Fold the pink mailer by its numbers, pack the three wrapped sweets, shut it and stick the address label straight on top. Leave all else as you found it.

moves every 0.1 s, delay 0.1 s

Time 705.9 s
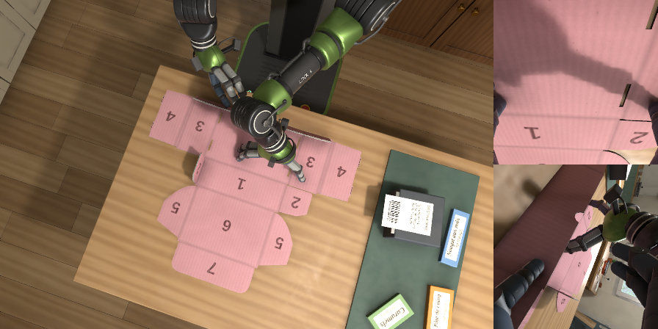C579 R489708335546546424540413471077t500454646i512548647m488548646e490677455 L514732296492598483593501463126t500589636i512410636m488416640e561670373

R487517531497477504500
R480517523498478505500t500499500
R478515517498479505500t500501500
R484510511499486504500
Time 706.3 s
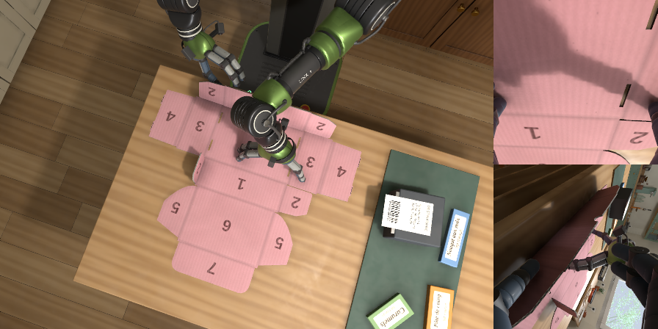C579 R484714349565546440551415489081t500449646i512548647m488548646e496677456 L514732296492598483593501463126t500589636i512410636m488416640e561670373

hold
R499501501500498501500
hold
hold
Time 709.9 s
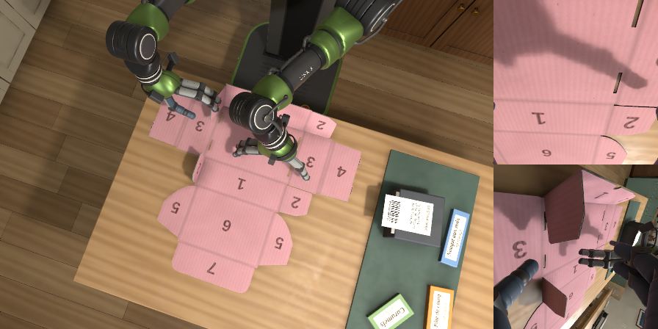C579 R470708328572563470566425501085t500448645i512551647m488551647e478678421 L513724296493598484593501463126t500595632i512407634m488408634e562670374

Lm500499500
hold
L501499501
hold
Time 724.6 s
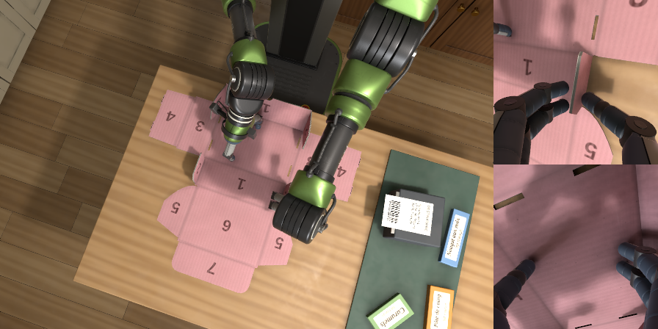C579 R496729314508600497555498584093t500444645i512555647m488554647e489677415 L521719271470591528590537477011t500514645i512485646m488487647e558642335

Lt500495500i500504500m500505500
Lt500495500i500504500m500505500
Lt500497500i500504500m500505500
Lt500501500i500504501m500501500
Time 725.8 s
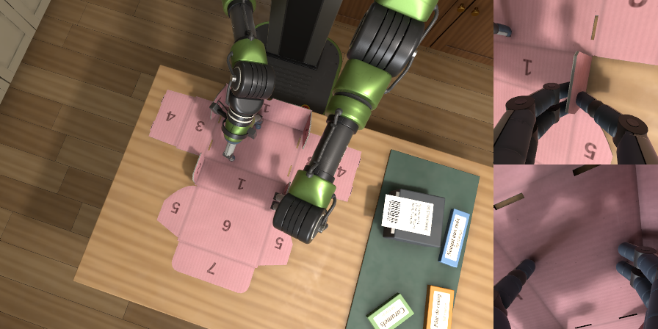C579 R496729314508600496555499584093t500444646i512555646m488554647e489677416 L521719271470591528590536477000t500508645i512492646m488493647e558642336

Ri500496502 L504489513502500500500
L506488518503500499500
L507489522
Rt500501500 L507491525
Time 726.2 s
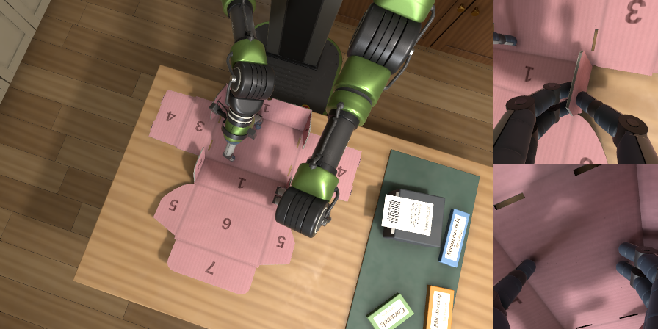C579 R496729313508600497555499584093t500445645i512556646m488554647e489677416 L522716275471591530590536478000t500508645i512492646m488493647e560647339

Ri500494502 L507493526499500501500
L507497527496500502500
Rt500499501i500492502 L507500527490500504500
Rt500498501 L507503526485500506500
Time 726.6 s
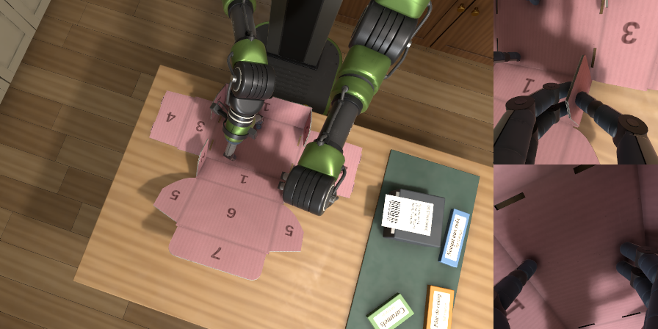C579 R496729313508600497555498584092t500446645i512557647m488554647e489677416 L525714283470592526590536477000t500507645i512492647m488493647e564657349

Ri500491502 L506505524481501507500t500490495i500511495m500512494
Ri500491501 L505507520480501507500
Rt500498500i500491501 L505508518480500507500
Rt500498500i500491501 L504509516480500507500
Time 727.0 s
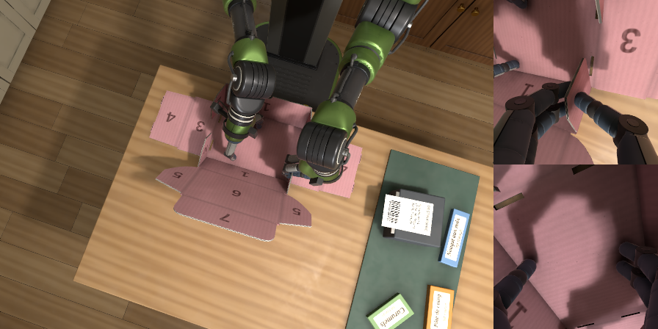C579 R496729314508600496555499584093t500445646i512556646m488554647e489677416 L527715290462592504587537467000t500506644i512491647m488493647e571670367

L504511516480500507500
Rt500498500i500490502 L503513515481500507500t500491497m500513494
L503515513484500506500
L502516509487500504500
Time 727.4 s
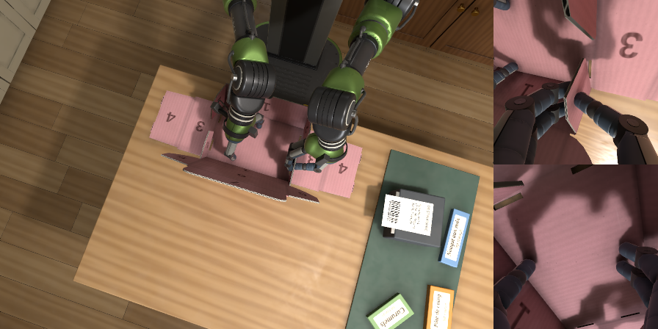C579 R496729314508600496555499584093t500444645i512556646m488554647e489677416 L529717295454586479584535457000t500506644i512491647m488492647e582678388

L501514505492500503500
Ri500490502 Lt500493498i500513494m500514494
hold
hold
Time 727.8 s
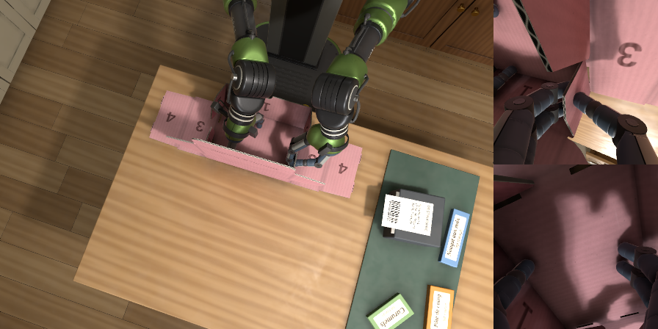C579 R496729314508600496555499584094t500443645i512555646m488554647e489677416 L529719297451583472583534455000t500505644i512490647m488492647e585679394

R500503501500500500500t500497501i500493503m500503500
R502495501i500494503 Lt500488494i500519490m500520490
R503487501499499500500 Lt500483491i500523487m500524487
R503481500i500499501
R503484501499499500500t500501499i500505498 Li500523488
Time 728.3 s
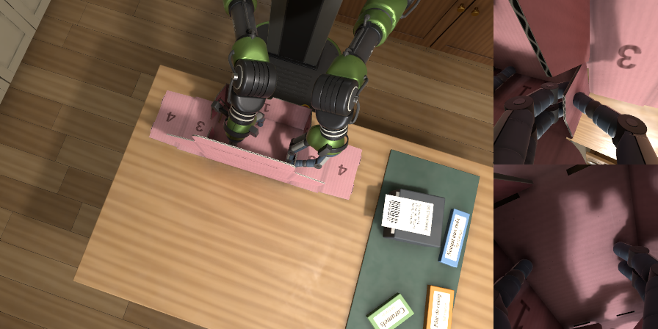C579 R497726314508600497554498584095t500440646i512550649m488557647e489677416 L529720296451583472583534455000t500504643i512490647m488492647e585679394

Ri500507498 Lm500525487
hold
Ri500504499
hold
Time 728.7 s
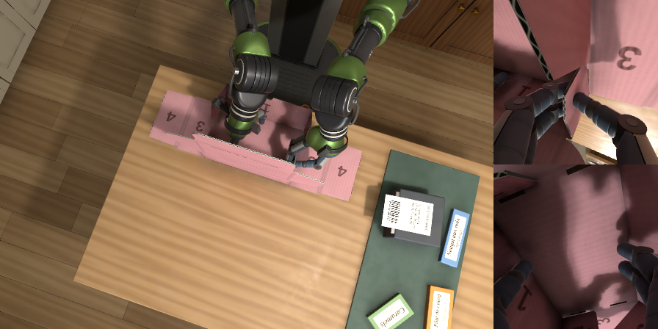C579 R498723315508600496554499584098t500441645i512556647m488557647e489677416 L529720296451583472583534455000t500504643i512491647m488492647e585679394

Lt500485493
hold
R499500500
R499500499
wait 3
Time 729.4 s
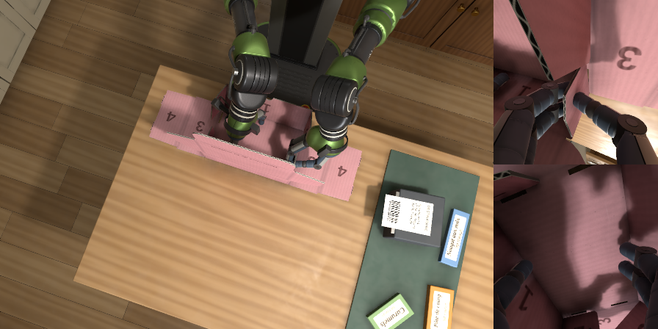C579 R497723314508600496554499584098t500441645i512557647m488557647e489677416 L529720296451583472583534455000t500505643i512491647m488492647e585679394

R498478502t500505500i500496500m500496500 Lt500485493i500524487m500525486
R496457504t500506500i500495500m500495500
R490443507501502499500m500495500
R483444511503505497500t500506500i500495500m500495500
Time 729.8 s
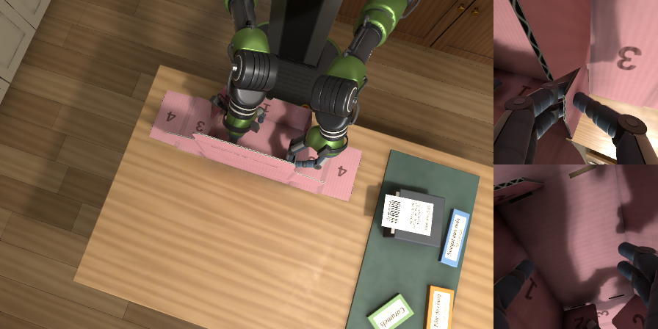C579 R497717315508600496554499584092t500445645i512554647m488554647e489677416 L529720296451583472583534455000t500505643i512491647m488492647e585679394

R473453515506511492500t500501500i500499500m500499500
R466463517510518488500t500508500i500495500m500495500
R461475518512522485500t500502500i500497500m500497500
R461483516512523484500t500506500i500495500m500495500 Lt500486494m500526485
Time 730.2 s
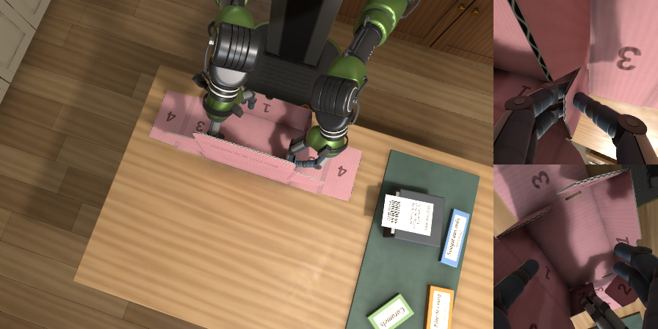C579 R487698320519598502565486574081t500451645i512550647m488550647e485675410 L529720296451583472583534455000t500505643i512491647m488492647e585679394

R462493514512524483500t500499500i500499500m500499500
R464499512511524482500
R467505511510524482500
R469509510509523482500
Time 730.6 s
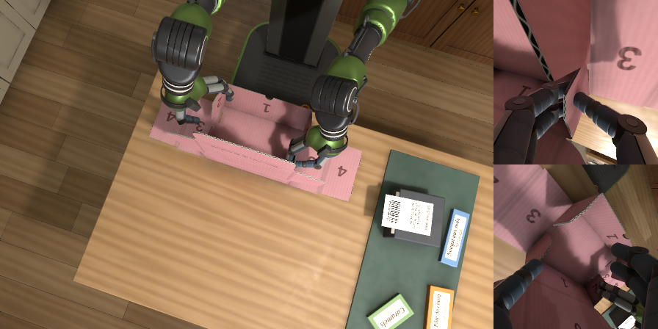C579 R475695325538592506577464552078t500452645i512547647m488547646e480674407 L529720296451583472583534455000t500505643i512491647m488492647e585679394

R470512509507523481500t500499500
R469514509506523480500
R468517511504523479500
R466519512502522479500
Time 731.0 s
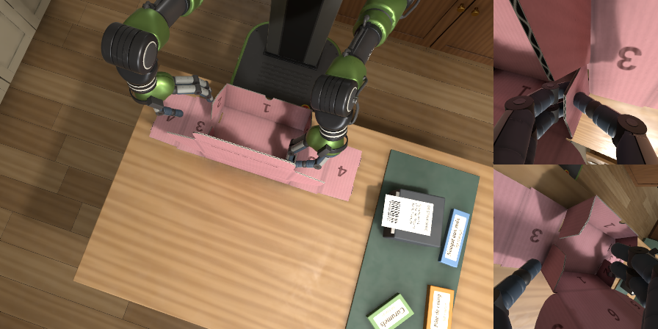C579 R463699328563578499576439521079t500451645i512548647m488547647e472674408 L529720296451583472583534455000t500505643i512491647m488492647e585679394

R463522512501520480500
R461523511500518481500
R461525509499516482500
R462527508499514484500 Lt500487494i500524486m500526484
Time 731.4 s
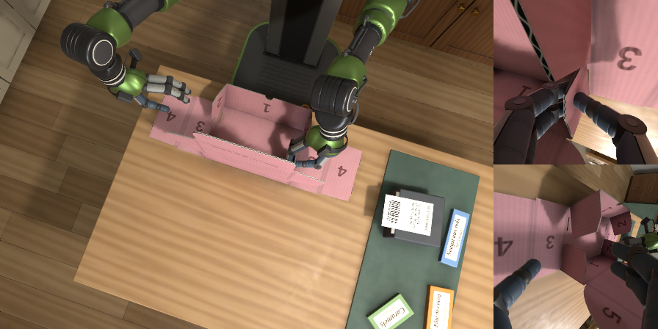C579 R450707332579559482561421503079t500451645i512548647m488547647e466674411 L529720297451583472583534455000t500505643i512491647m488492647e585679394

R463529507499512486500
R466528506499509489500
R477519504500506493500
hold
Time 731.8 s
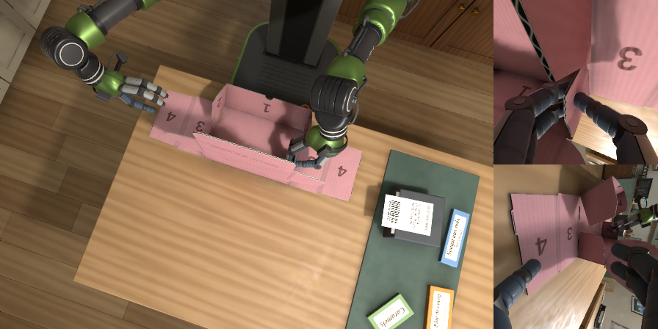C579 R437716334585544470545411497079t500451645i512548647m488547647e458671411 L529720297451583472583533455000t500505643i512491647m488493646e585679394

R499502501500501500500
hold
hold
R501499500
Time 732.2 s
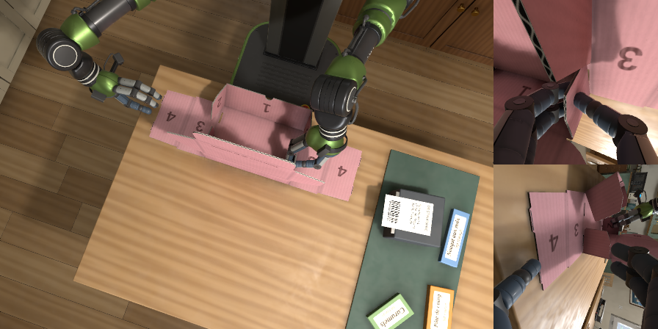C579 R435718334585543469544410496079t500451645i512548647m488547647e458671411 L529720297451583472583533455000t500505643i512491647m488493646e585679394

hold
hold
R501499499
hold
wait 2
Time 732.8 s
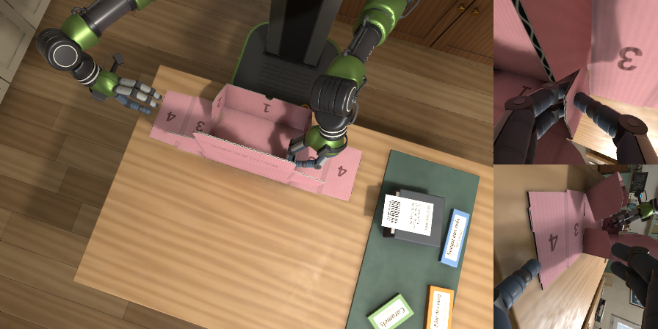C579 R435718334585543469544411496079t500451645i512548647m488547647e458671411 L529720297451583472583533455000t500505643i512491647m488493646e585679394

L502505500503500504500
L505506499504500509500
L508506498505500512500t500486495i500524486m500527484
R503500500 L509506498505500512500
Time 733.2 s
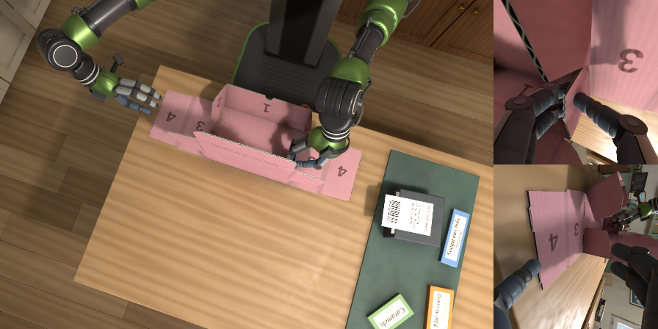C579 R435718334585543469544410496079t500451645i512548647m488547647e458671411 L530720296445579475580542456000t500505643i512492646m488492646e586679395

R509502496500501500500 L507506499504500509500
R517503493500502500500
R524503491 L501505500m500529482
R525501491
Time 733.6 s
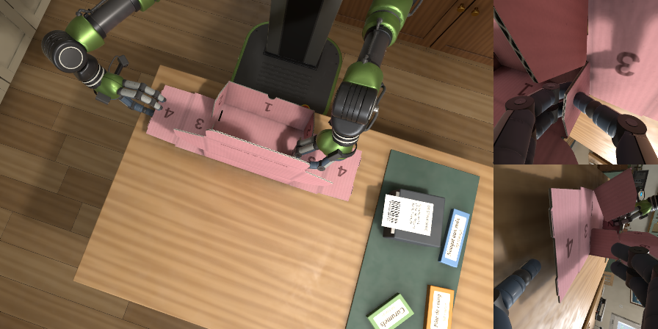C579 R439718332584543468544410496079t500451645i512548647m488547647e459672411 L531720296438575477576549457000t500505644i512492646m488491647e587679395

R518500494
hold
hold
R501499500
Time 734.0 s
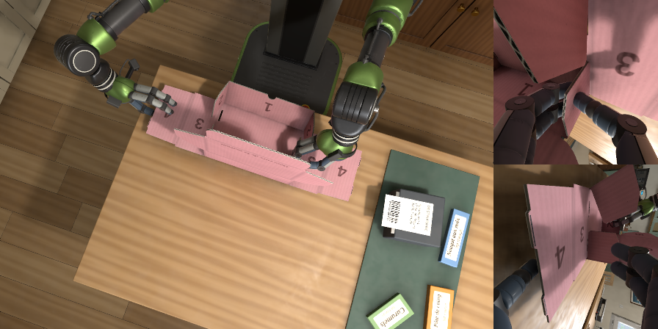C579 R445719330584543467544410495079t500451645i512548647m488547647e463673412 L531720296438575477576549457000t500505644i512492646m488491647e587679395

hold
R502498499t500496500i500504500m500504500
R504490496t500488500i500513500m500513500
R508481493t500486500i500514500m500514500 L500504500501500498500
R513471491500500501500m500511500 L496503501498500491500
R518465492501500502500 L492502503496500484500
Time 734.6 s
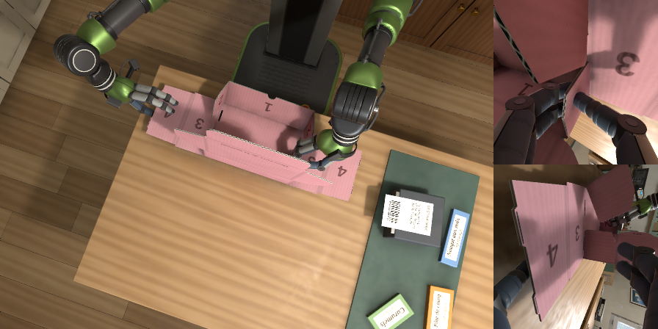C579 R446716329584543467544411495098t500442646i512557647m488557647e463673412 L531720296439576477576548457000t500505644i512492646m488491647e587679395

R524460491501500503500 L492502503496500485500
R530458490501500503500
R537458488501500503500 Li500525485
R542460487501501503500
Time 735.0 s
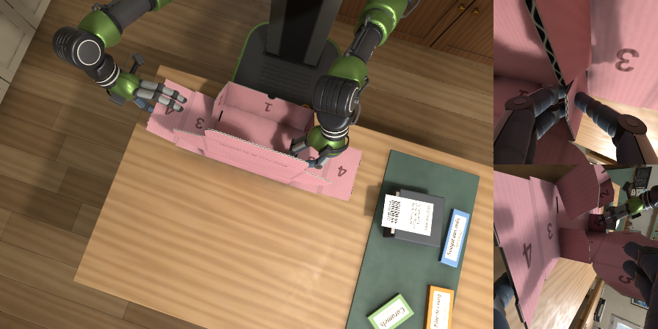C579 R453702325582547467548412494109t500436645i512562647m488562647e466674411 L530720297451583472583534455000t500506644i512491647m488494646e585679394

R546466486501500503500
R547474485501500503500
R546482485501500502500t500502501 Lt500483492m500524485
R544489486
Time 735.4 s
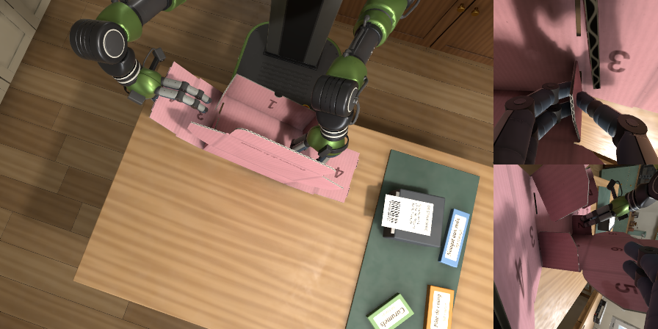C579 R471689320579552468552415492109t500435645i512562647m488562647e472674409 L530720297452583473583533455000t500508645i512492646m488496645e585679394

R542499487500500501500 L498502501500500500500
R542509487t500505502 L498502501
R538521488t500508502
R530529491t500510502
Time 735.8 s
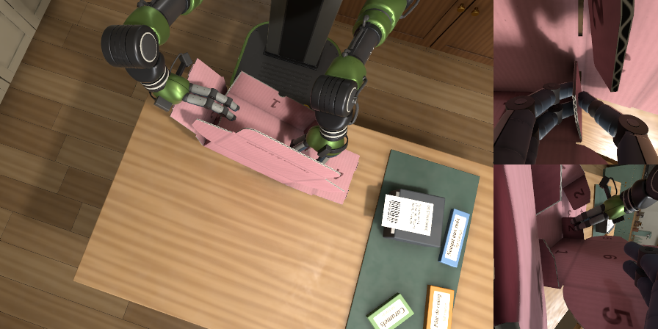C579 R485689315578554468555417491113t500431644i512562647m488562647e477674408 L529720296452583472583533456000t500509646i512493646m488498644e585679394

R520525494 Lt500480490i500523486m500519487
Rt500515504
R509506497t500519505 Lt500474485i500519490m500513493
Rt500522506
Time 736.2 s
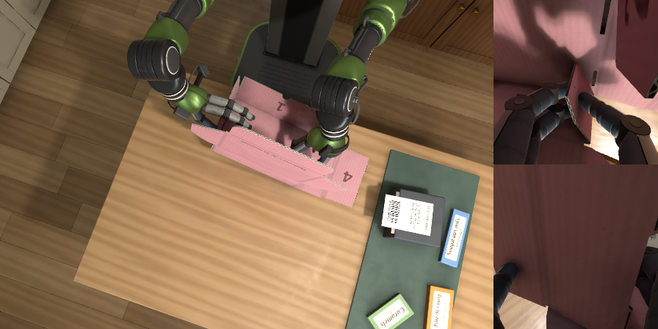C579 R489696314576556468556418490119t500426642i512562647m488562647e478675410 L530719296453583471584533456000t500510645i512491647m488499643e585679394

Rt500524506
Rt500525506
Rt500526506
Rt500527506
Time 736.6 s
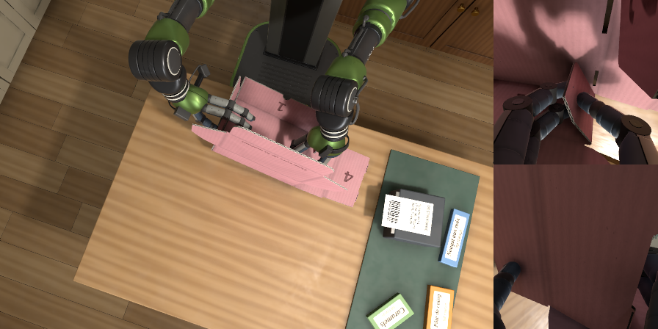C579 R489696314576556468556418489115t500429643i512562647m488562647e478675410 L530719296453583471584533457000t500509644i512489647m488499644e585679394

Rt500527505
Rt500527505
Rt500526504
Rt500525504
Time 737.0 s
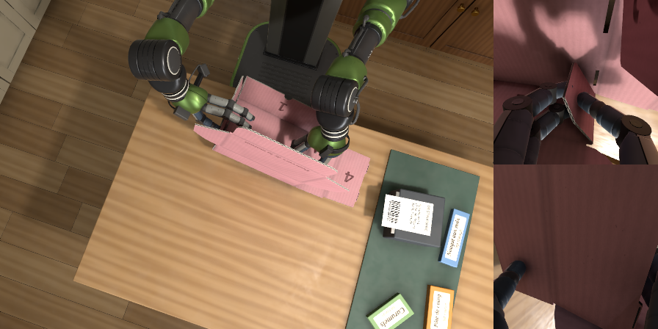C579 R489696314576557468557418489110t500434645i512562647m488562647e478675410 L530719296453583471584533457000t500510644i512489647m488499644e585679394

Rt500525504
hold
hold
Rt500522503
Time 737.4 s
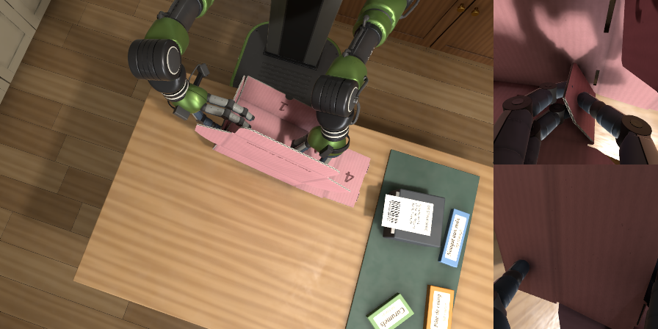C579 R489696314576557468557418489107t500438646i512562647m488562647e478675410 L530719296453583471584533457000t500510644i512489647m488500644e585679394

hold
Rt500521503
hold
Rt500520503
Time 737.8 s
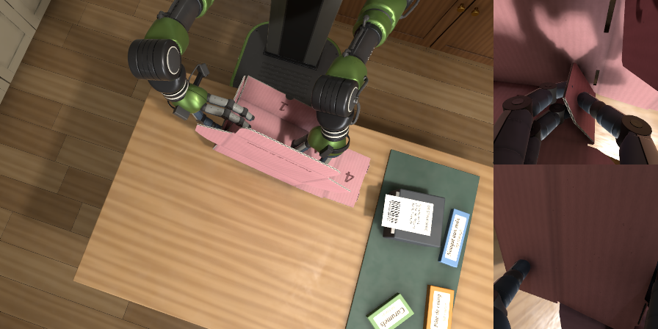C579 R489696314576557468557418489106t500438646i512562647m488562647e478675410 L530719296453583471584533457000t500510644i512489647m488500644e585679394

hold
hold
hold
Rt500519503
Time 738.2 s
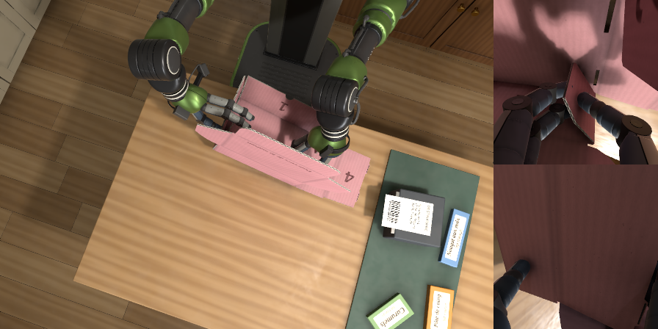C579 R489696314576557468557418489107t500438646i512562647m488562647e478675410 L530719296453583471584533457000t500510644i512489647m488500644e585679394

hold
hold
Rt500518503
hold
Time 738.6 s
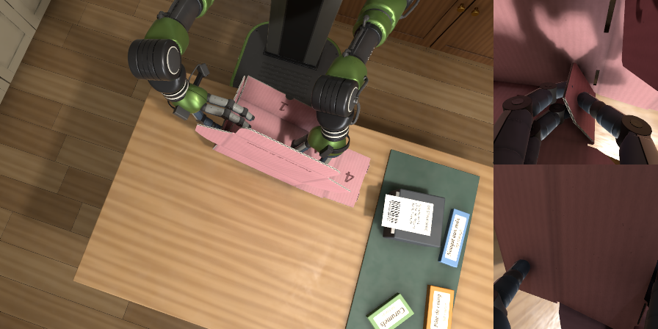C579 R489696314576557468557418489107t500438646i512562647m488562647e478675410 L530719296453583471584533457000t500510644i512489647m488500644e585679394

R505501499497500495500
R497501502497502495500
R489501506497504495500
R482499510498504495500t500515502
